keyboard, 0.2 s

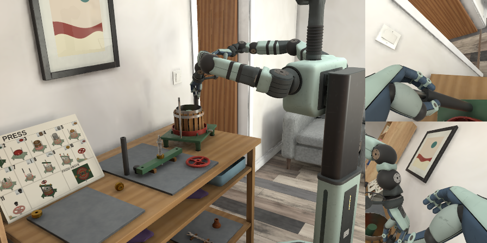R 178 249 1858, -46 74 -49, -82 -57 -10, 60, tips 12 3 105, 17 75 105, 4 75 106, -10 76 102. L 61 422 1803, -3 100 1, 29 2 -96, 18, tips 12 -24 103, 20 -52 105, 5 -58 106, -8 -37 47. Base. Camera 643, -1 30 95, 100 5 0

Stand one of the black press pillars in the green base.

L> z6 thumb 0 4 0 index 0 -6 -1 middle 0 -4 0
